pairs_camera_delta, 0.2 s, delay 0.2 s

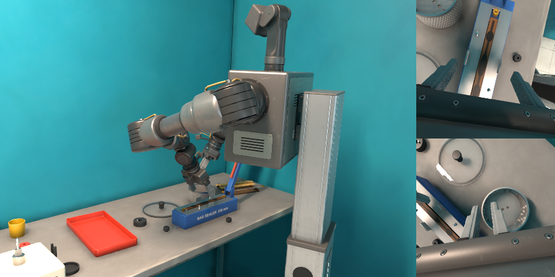R -34 148 1728, -47 88 9, -18 -20 96, 20. L -25 225 1556, 31 79 53, 73 16 -66, 97. Base. Camera 656, 4 -98 -20

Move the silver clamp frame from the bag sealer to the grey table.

R: position x=+1 y=-1 z=+5 rotation rx=-0.1 ry=+0.3 rz=+0.3 | L: position x=+13 y=+11 z=+24 rotation rx=+0.0 ry=+2.4 rz=+0.4 | base forward=+0 left=+0 turn_left=+0.0
